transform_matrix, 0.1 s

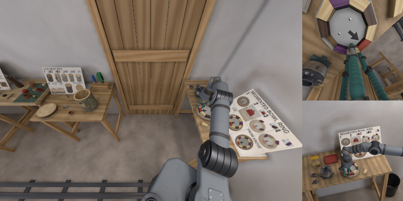R 723 153 43, 4 0 -100, -88 -48 -3, 32. Base. Camera 3 212 821, 52 35 -78, 57 -82 0
matrix: 0.476 -0.879 0.038 0.723 -0.879 -0.477 -0.001 0.153 0.019 -0.033 -0.999 0.043; gripper: 0.032
base: 0.000 0.000 0.000

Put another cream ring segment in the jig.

matrix: 0.476 -0.879 0.038 0.723 -0.879 -0.477 -0.002 0.153 0.019 -0.032 -0.999 0.044; gripper: 0.047
